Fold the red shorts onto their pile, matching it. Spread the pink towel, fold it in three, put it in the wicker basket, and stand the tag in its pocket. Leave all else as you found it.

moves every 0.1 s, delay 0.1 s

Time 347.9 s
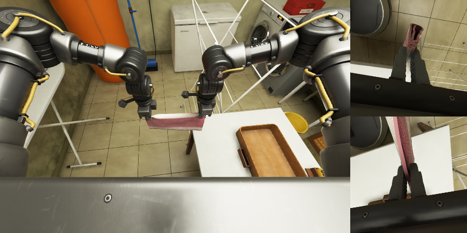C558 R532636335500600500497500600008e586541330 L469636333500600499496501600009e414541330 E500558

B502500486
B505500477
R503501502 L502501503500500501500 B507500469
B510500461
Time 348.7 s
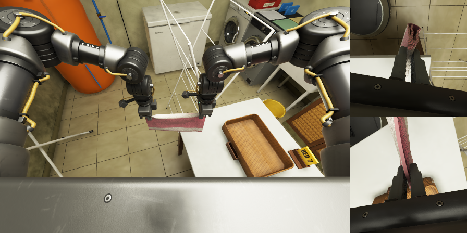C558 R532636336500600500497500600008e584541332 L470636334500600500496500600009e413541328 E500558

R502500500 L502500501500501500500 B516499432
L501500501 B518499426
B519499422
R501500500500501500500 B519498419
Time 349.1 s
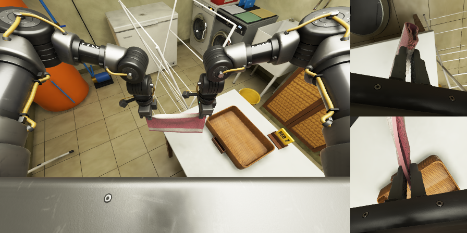C558 R532636336500600500496500600008e584541332 L470636334500600500497500600009e412541328 E500558

B519498418
B520498419
B520498418
L500500500500500500495 B519498419
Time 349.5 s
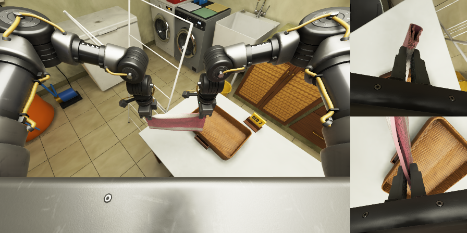C558 R532636336500600500497500600008e583542332 L470636334500600500497500600009e412541328 E500558

B519498420
B519498422
B518498426
B517498431
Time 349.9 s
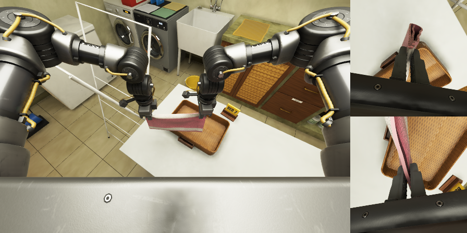C558 R532636336500600500497500600008e584542332 L470636334500600499497501600008e412542328 E500558

B516499434
R499499499 B515499439
B513499444
L499499499 B511499451
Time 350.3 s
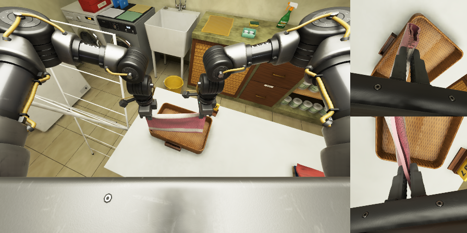C558 R532636336500600500497500600008e585542332 L470636334500600499497501600008e413542329 E500558

B510499457
B508499466
R499499499 B506499473
L498500499 B504499481
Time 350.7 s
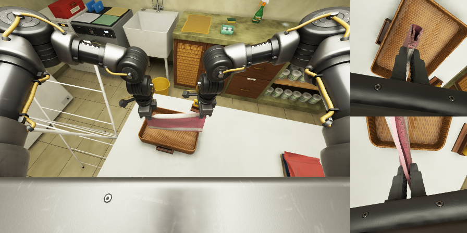C558 R532636336500600500497500600008e585541331 L469636334500600499497501600008e413541330 E500558

R498499499 B503499489
L498500499
R499500500
hold
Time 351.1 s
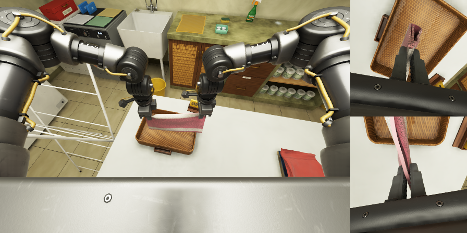C558 R532636336500600500497500600008e586541331 L469636334500600500497500600008e415541331 E500558

hold
hold
B500500500
hold
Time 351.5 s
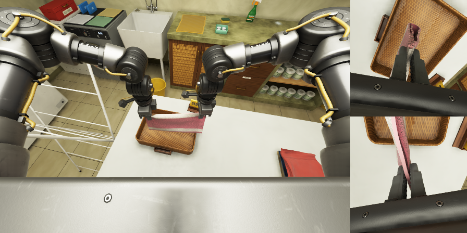C558 R532636336500600500497500600008e586542331 L469636334500600500497500600008e414542331 E500558

hold
hold
hold
hold
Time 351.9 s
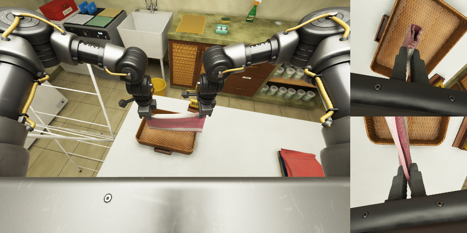C558 R532636336500600500497500600008e587542331 L469636334500600500497500600008e415542331 E500558

hold
hold
hold
hold
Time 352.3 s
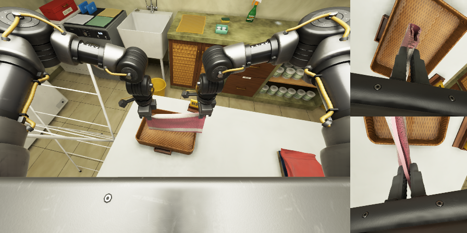C558 R532636336500600500497500600008e586542331 L469636334500600500497500600008e414542331 E500558

hold
R492503491500504500500 L493503498500504500500
R484507483500507500500 L485507497500507500500
R478509477500508500500 L480509496500509500500
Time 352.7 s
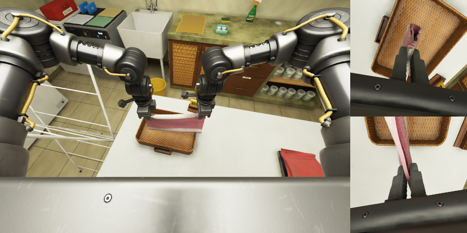C558 R530637334500600500500500600008e585542331 L468637334500600499500501600008e413542331 E500558

R477509477500508500500 L479509496500509500500
R478509476500509500500 L480509496501509500500
R480509477500509500500 L481509496501509500500
R480509477500509500500e472500503 L482509496500509500500
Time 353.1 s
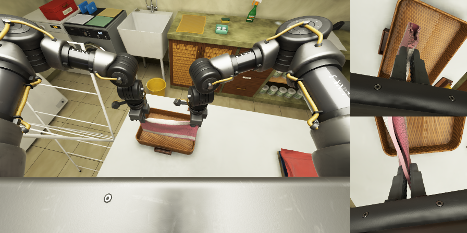C558 R522641325500600500512500599008e578546333 L460641332500600500511500599008e407544330 E500558

R481510479500508500500e471498502 L482510496500508500500
R487513486500506500500e480504501 L488514497500506500500
R494518493e490514501 L494518498
R499521497e496517500 L499522499e501509502
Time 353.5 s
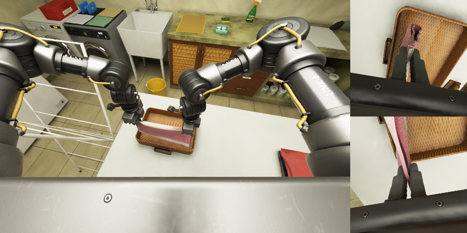C558 R515645318500600500521500598008e568547334 L455645331500600500521500598008e401547328 E500558

R502523499e499517500 L501522499e504516501
R502523499 L501522499e504517501
R500522499 L500522498e502518500
R499521498e501523498 L499522498501500500500e502517500
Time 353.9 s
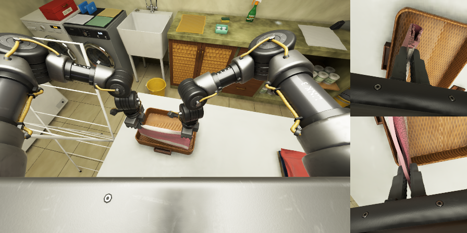C558 R515654318500600500521500598008e565554333 L454654330500600500521500598008e401552328 E500558

R499520499e503522498 L499521499
R501520502499500500500 L501519502500500500500
R503517507498500500500 L502516506498500501500
R503515508498500501500 L502514508
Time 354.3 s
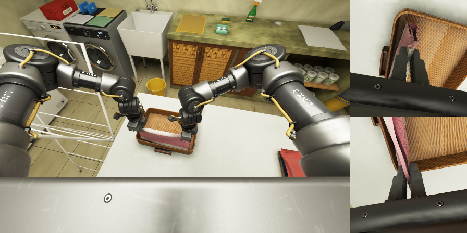C558 R515662318500600499521501598008e566563333 L454662331500600500521500598008e403559328 E500558

R502514508498500501500 L502515509498500501500
R502514507498500501500 L501514508498500500500
R502514508497500500500 L501514508497501500500
R502513511 L502513511
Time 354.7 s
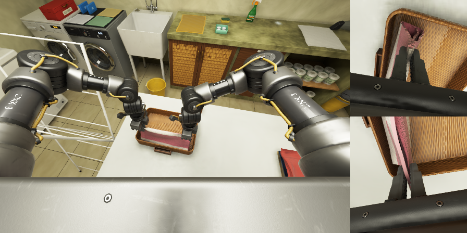C558 R516668321499600496520504598008e568567332 L455668334499600496520504598008e406564328 E500558

R503513514498501500500 L503513514498500501500
R504512516498501501500 L504512516
R504512517498500501500 L504512517498500501500
R504512516 L504512516
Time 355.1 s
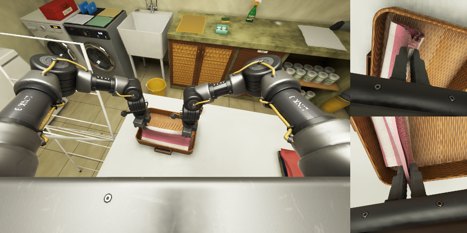C558 R517673327498600493521508597008e569570331 L456673340498600493520507598008e410567329 E500558

R503512516498500500500 L503512516498500500500
R503512516 L503512516
R503512516498500500500 L503512516498500500500
R504513516 L503513516
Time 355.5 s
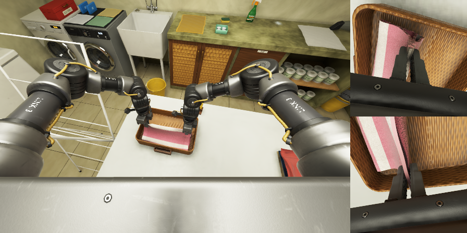C558 R518678333498600490521510597008e569572331 L457678346498600491521509597008e416570330 E500558

R504513516498500501500 L503513516499500501500
R503513516 L503513516499500501500
R503514517498501501500 L503513516498500501500
R503514516 L503513517
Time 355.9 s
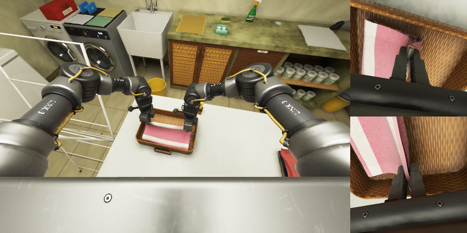C558 R520683339497599488520512597008e567576330 L459683352498599489521512597008e423575330 E500558

R504513516499500500500 L504513516499500500500
R503511512 L503512513
R502508510 L502509509
R502507507 L501507507
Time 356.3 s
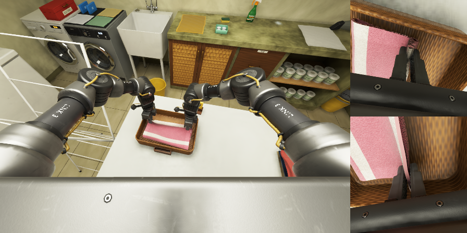C558 R521688345497599487520514597008e563579329 L460688358497599487520514597008e432580329 E500558

R501507506 L501507507
R501507506 L501507507
R502506507 L502506507
R502504505 L501504504
